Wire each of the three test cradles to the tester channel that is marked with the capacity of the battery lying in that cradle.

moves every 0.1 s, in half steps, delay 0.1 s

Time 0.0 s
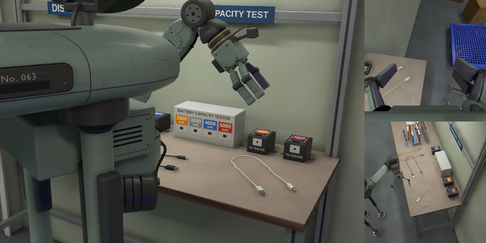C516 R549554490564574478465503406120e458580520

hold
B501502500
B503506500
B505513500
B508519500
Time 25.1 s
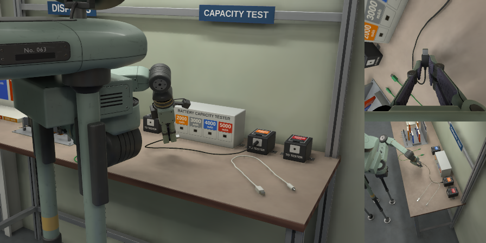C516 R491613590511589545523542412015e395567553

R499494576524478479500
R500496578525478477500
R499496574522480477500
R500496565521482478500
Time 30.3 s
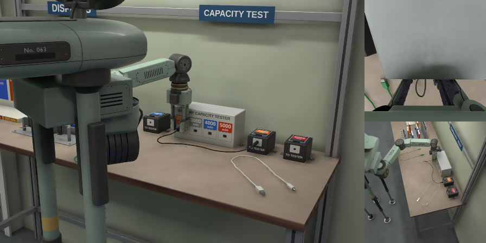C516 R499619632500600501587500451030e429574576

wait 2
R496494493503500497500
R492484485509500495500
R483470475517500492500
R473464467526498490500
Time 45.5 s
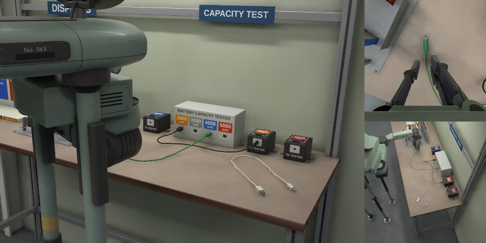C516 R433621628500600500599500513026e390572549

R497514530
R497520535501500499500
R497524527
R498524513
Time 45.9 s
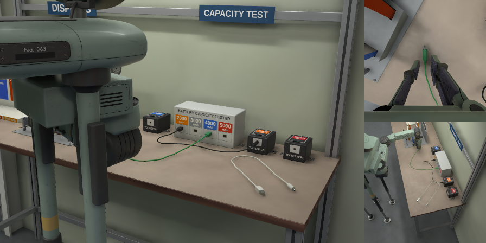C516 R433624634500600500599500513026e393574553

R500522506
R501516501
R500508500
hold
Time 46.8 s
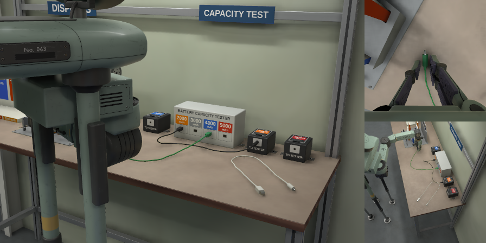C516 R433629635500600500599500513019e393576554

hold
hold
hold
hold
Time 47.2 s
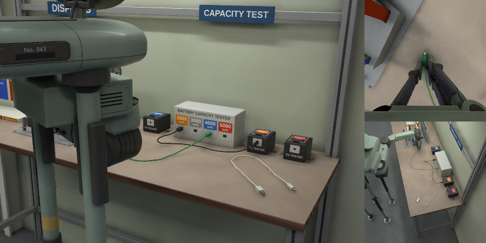C516 R433629635500600500599500513011e393576554

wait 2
R500488500503502500500
R500472500506504500500
R503454497514506501500
R509446498523508501500
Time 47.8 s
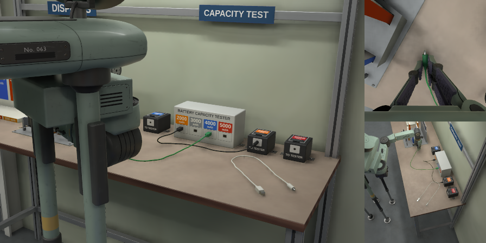C516 R433625635500600504599499511011e393575553

R520450498528512501500
R531462499531514502500
R538480501532516503500
R543488499534516505500
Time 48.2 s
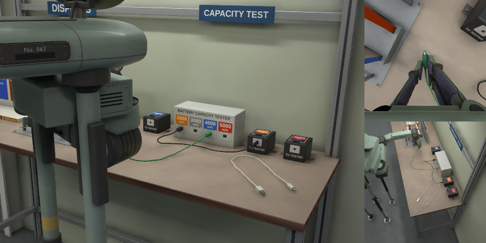C516 R438615635500597525600500502011e388571547

R543492499534514505500
R545492499535514506500
R544492501534514507500
R543494499532514509500
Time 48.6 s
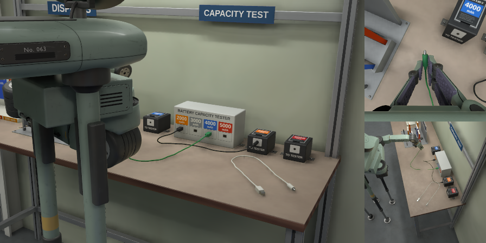C516 R446614635500589546600504493011e384572541

R543494499532514509500
R540494499532512509500
R535494500528510507500
R530496500522508507500
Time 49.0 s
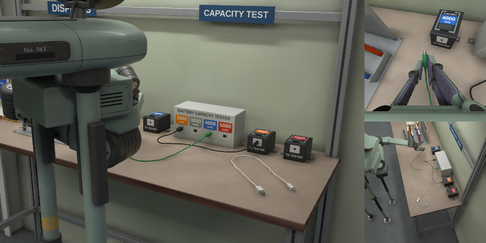C516 R455612634500574567598514485011e383573540

R520498501514506504500
R511498501510502502500
hold
hold
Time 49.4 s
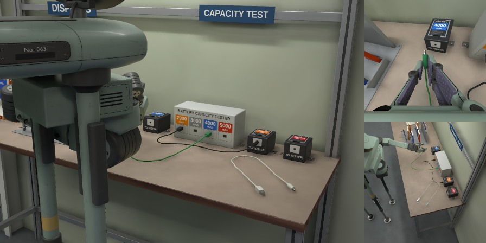C516 R459611634500567574597518483011e383574540

hold
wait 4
R501502501496502501500
R501504504490504504500
R501506507480506505500
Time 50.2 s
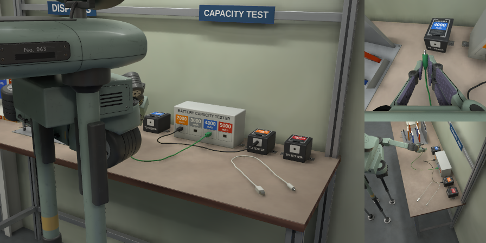C516 R459612635500568573597519482011e383574540

R504506510471506507500
R505508512466508507500
R506510513463510507500
R504510513463510507500
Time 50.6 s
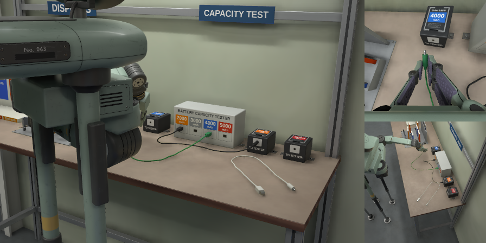C516 R460614637500582557595518473011e388569546

R504510513463512507500
R506510513463512504500
R506512513463512504500
R505512514463512504500
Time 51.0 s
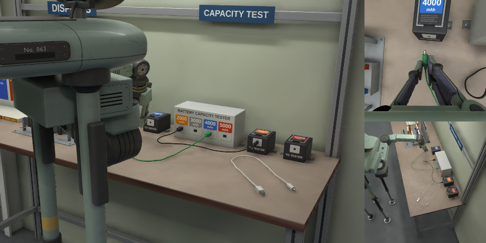C516 R461616640501595532591513461011e397567555

R505512514464512502500
R506510516470510503500
R506508516476508503500
R506506516483506502500
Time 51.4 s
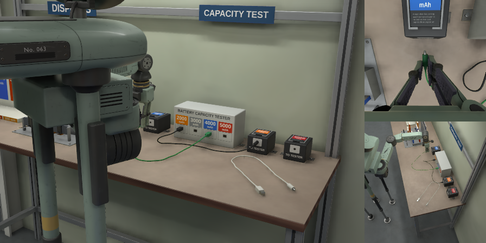C516 R462618643500600508587504451011e408568564

R506504516489504499500
R510502520494502500500
R516502526
R517502528
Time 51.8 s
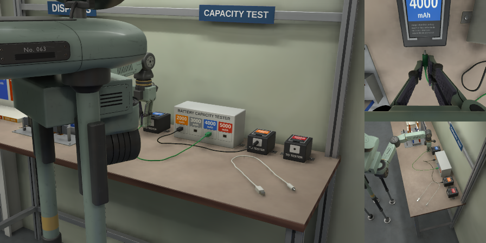C516 R464619647500600500586500449011e416569570

R514500528
R516500529
R516500529
R512500522
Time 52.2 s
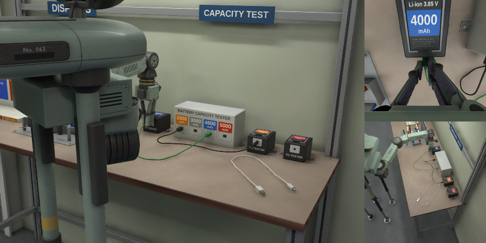C516 R466619650499600497586499449011e423569573

hold
hold
R505500509
R500500500
R499500499
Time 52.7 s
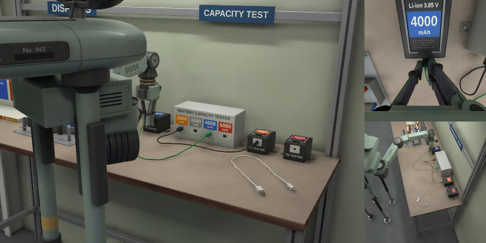C516 R466619651499600497586500449011e424569574

hold
hold
R500498500500500500515
hold
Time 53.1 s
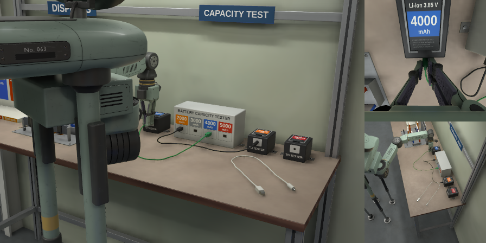C516 R466619650500600500586500449011e422569573

hold
hold
hold
hold
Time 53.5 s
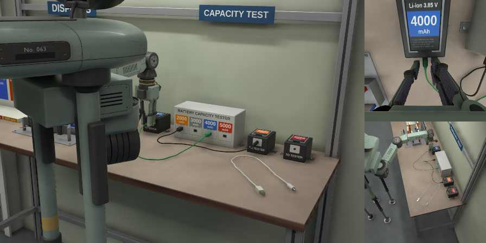C516 R466619650500600500586500449026e422569573

R496494493504500496500
R494486487509500495500
R491474475515502492500
R497470467519506491500
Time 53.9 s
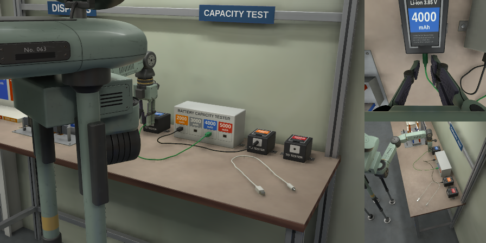C516 R466617649502600504586500449026e418569571

R514472455519514491500
R531478445519524491500
R548486440520530493500e454510466
R557494441520532495500
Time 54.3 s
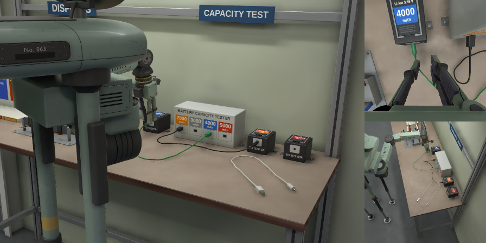C516 R469611639510598518579503438026e405567562

R562498441517534498500
R562498441517534498500
R561498442518532500500
R560498444517532501500
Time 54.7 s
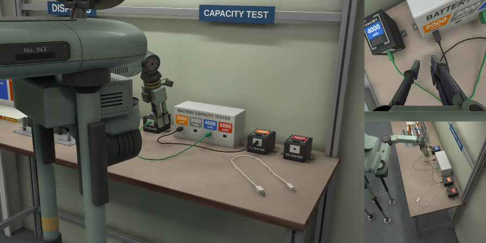C516 R482611626517594529562512422026e399569558

R562498444518534502500
R562498441521534502500
R562500441521532502500
R562498441520530504500
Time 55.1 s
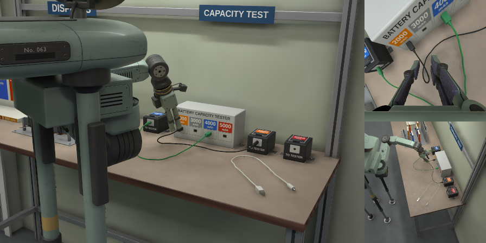C516 R495610613523590538541526413026e398569557

R562498444521530505500
R562498444521530505500
R562500441518530508500
R568500438518532511500
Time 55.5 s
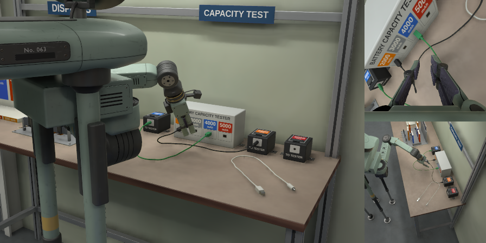C516 R508610601529584546520541411026e401567558

R567502440515532514500
R567502440512532516500
R568502438508534517500
R568504438505532517500
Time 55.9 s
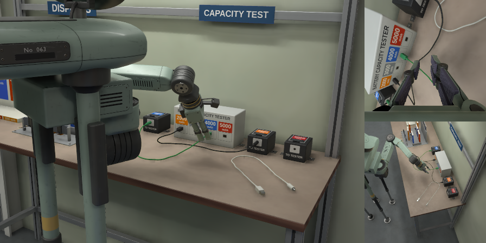C516 R523610588531582547494551414026e412560565

R567504440502532520500
R568504441500532521500e589496539
R567504443496532520500e591522541
R564506445493532519500e589516533
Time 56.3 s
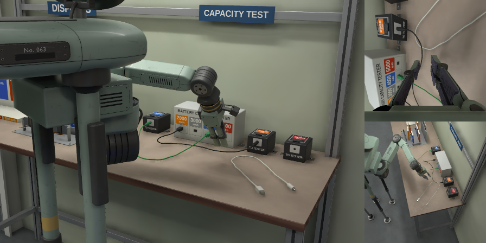C516 R537611575529586541467550420026e429556572

R564504445492532521500
R562504447493532519500
R564506445492532518500
R564506445491534517500
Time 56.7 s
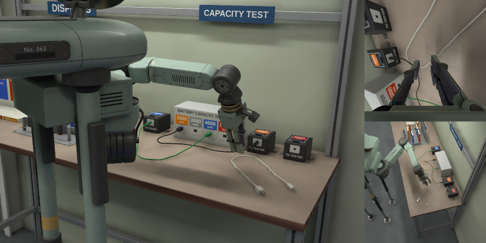C516 R550612563524592530442539428026e449557577

R564506445491534514500
R562506447491534514500
R561506448491534514500
R562508447489534512500
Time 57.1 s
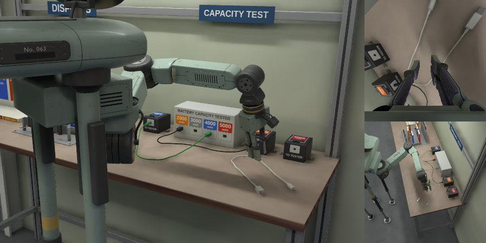C516 R564613551519596519422526443026e467557577

R558510451489534512500
R553512455489534515500
R546516461489532515500
R538520468489530515500
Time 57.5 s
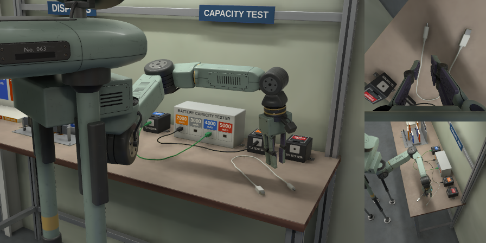C516 R576616541512599507408514463026e484560575

R524522481491524514500
R513522491494520514500
R506518497497514508500
R501510499498508504500e509496495
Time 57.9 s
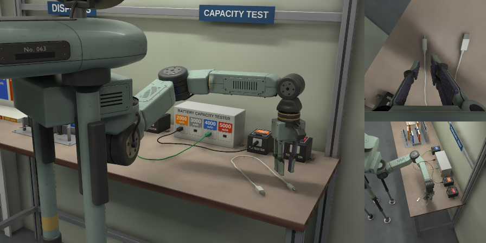C516 R580620537502600500402502479026e495565572

R499504501500502503500e502490496
hold
R500500500500500500500
hold
hold
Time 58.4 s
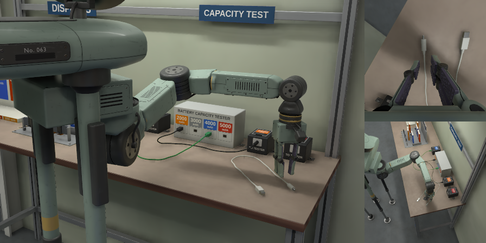C516 R580621537500600499402500481026e496564571

hold
R502504493
R507506483500498500500
R510512472500496500500
R510518467501494501500
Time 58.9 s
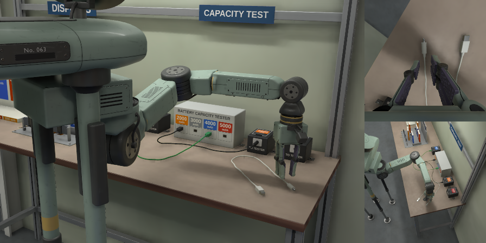C516 R581622535500600499402500480026e497564570

R508524474
R505526485501498499500
R502522496
R499516499
